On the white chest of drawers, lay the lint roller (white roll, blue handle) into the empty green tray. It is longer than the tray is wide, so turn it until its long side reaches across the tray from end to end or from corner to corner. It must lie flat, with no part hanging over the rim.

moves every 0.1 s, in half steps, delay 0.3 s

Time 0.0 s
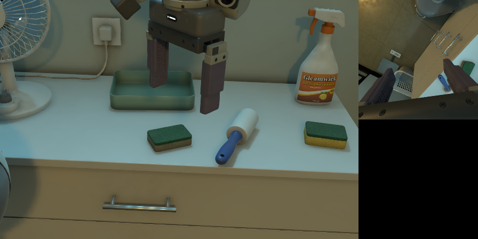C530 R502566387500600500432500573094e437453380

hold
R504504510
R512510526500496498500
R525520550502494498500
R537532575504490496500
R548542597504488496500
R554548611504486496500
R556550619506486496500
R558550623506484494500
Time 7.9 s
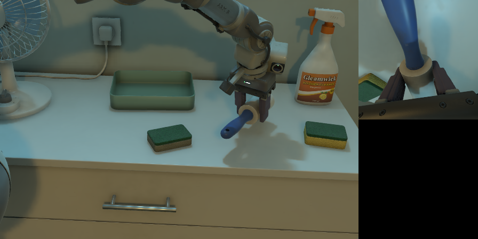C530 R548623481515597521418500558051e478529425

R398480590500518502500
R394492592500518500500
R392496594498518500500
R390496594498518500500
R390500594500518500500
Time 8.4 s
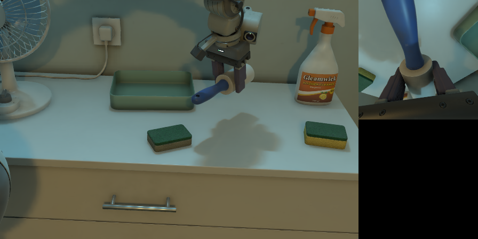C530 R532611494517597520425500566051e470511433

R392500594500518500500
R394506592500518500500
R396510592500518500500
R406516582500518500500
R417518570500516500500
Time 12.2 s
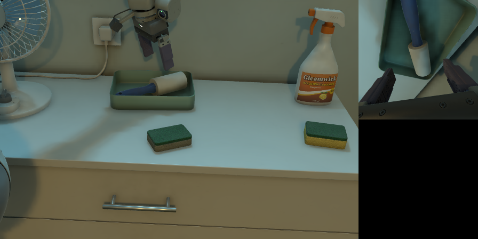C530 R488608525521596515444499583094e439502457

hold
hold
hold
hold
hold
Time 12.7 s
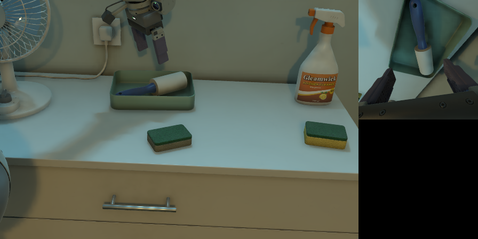C530 R485603520521597515444499583094e437494455

hold
hold
hold
hold
hold
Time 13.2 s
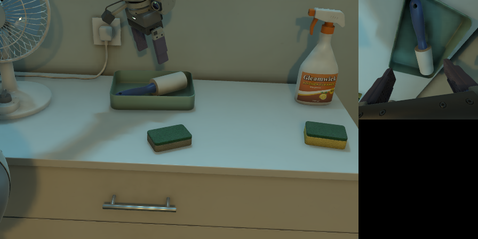C530 R485603519521597515444500583094e437494455

hold
hold
hold
hold
hold
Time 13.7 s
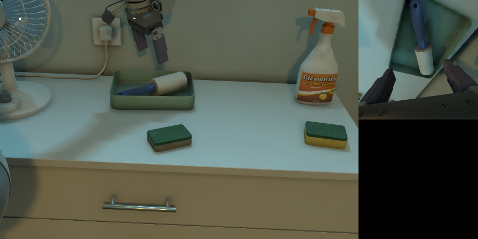C530 R485603519521597515444500583094e437494455

done
